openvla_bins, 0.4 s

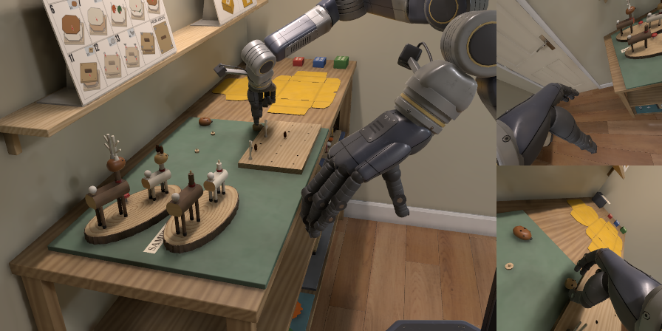R 24 -141 1400, 4 87 49, 5 -49 87, 37, tips 15 21 124, 24 73 125, 6 73 125, -10 40 66, -21 39 60. L 135 59 606, 4 89 46, 99 -9 9, 96, tips 15 12 123, 21 -106 124, 4 -106 125, -13 -107 122, -28 -104 102. Base. Camera 565, -3 -89 -45

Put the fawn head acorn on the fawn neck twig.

129 142 135 128 139 134 98 128 128 128 128 128 128 128 128 128 128 128 128 128 128 128 128 128 128 128 128 128 255 128 128 128 128 128 128 128 128 128 128 128 128 128 128 128 128 128 128
